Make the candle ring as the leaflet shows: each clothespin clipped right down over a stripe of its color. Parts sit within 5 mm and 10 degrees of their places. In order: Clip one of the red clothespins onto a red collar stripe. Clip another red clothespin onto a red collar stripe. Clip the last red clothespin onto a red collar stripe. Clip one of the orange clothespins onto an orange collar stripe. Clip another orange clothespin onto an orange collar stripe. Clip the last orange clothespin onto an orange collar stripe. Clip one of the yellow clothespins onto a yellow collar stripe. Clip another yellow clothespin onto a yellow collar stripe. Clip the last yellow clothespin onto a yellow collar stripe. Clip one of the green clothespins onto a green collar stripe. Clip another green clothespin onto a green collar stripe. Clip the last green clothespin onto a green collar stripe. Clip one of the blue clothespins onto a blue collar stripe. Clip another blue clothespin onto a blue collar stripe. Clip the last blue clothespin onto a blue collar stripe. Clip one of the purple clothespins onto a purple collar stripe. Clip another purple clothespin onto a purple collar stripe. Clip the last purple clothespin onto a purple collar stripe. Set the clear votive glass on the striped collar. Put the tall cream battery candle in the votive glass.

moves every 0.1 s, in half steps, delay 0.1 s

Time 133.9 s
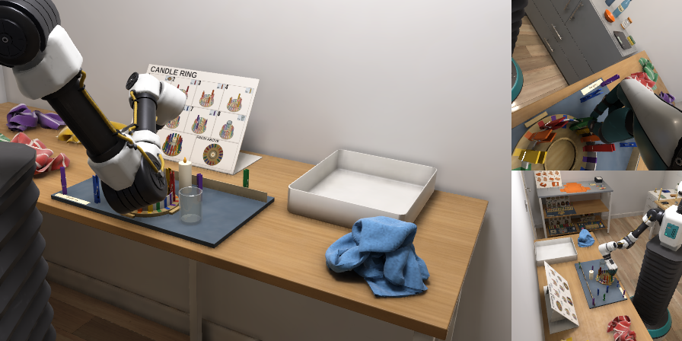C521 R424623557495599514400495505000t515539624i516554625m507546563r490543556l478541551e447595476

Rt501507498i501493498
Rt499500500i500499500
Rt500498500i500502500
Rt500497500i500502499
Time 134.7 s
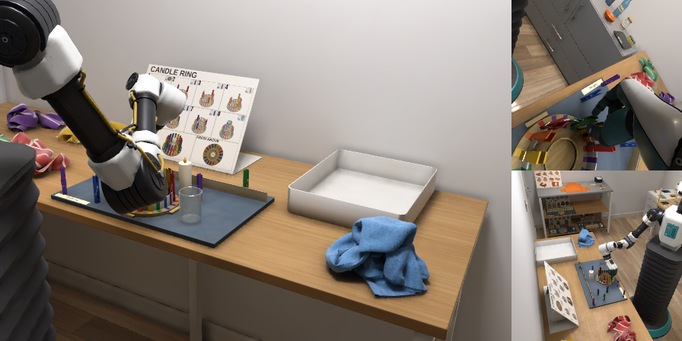C521 R424623557495599514400495505010t515529624i515564625m507545566r490542558l478540552e447596476

R498490500i500500501m499500505r500500502l501499504
R498476500m499500505r500500502l501499504
R495460505498506500500t500502500i500501500m500500503r500499505l501500504
R492446515496518499500t501507499i501495499m500500501r500499504l500500501
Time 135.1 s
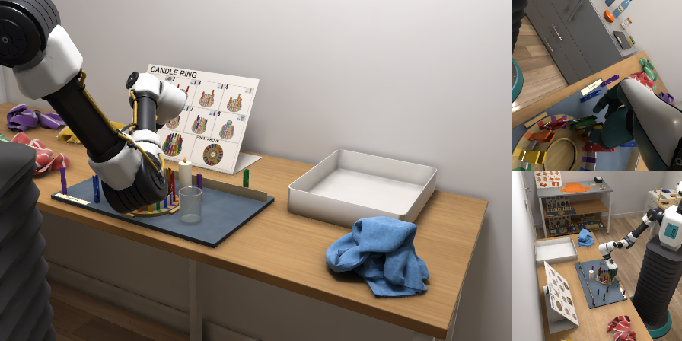C521 R424622557495599514400495505014t515527624i515567626m506544572r490541561l479539558e448595476

R484450530492538499500t500502500i500497500m500500501r500500503l500500501
R477468545488558498500t500503499i500495499r500500501
R472486559486572500500t499498500i499501500
R471496563484578502500t500504499i500496499m500500499r500500499l500500499
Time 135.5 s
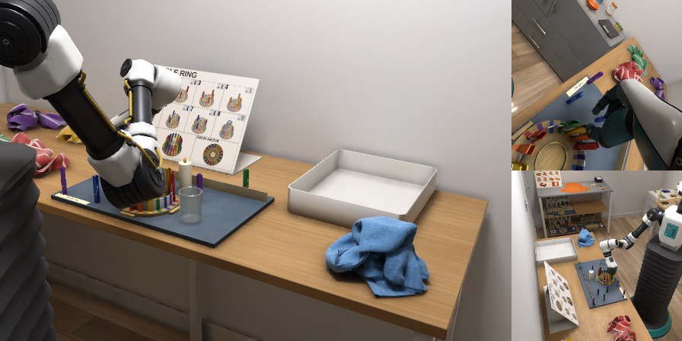C521 R422614562498600510404496527008t515531624i516564625m506544574r490540566l478539559e444595480

R473500563485580504500t501509498i501491498m500500497r500500497l501500497
R473502563485582506500t501514496i502487496
R475502563487582506500t500495501i499505501m500500502r500500502l500500501
R475502561487580508500t499490503m500500502r500500502l500500502
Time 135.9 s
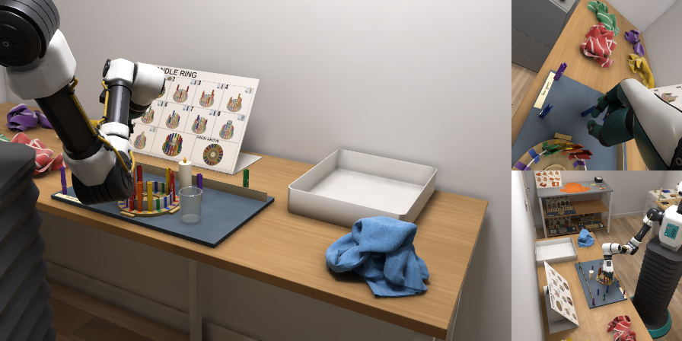C521 R417614574498600499430499571000t516539622i517555623m506544571r490540563l479539557e429597487

R476502559489580509500m500500502
R476504559490580511500r500500501l500500501
R476504557494582511500
R476506557496582514500
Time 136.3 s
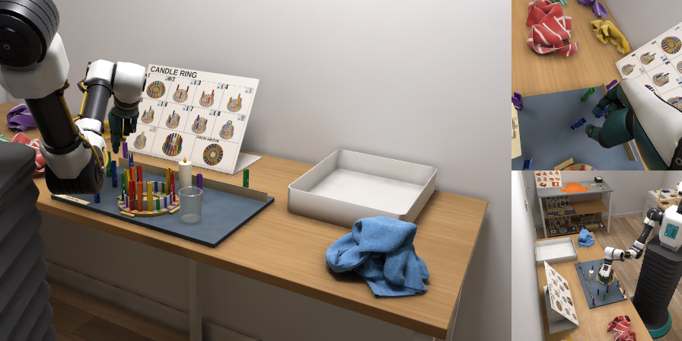C521 R412615585489599494475503597009t515530624i515564625m506544574r490540566l479539559e414596493

R476506555498578514500
R477508551498574514500
R480508544501564510500
R486508530501546506500
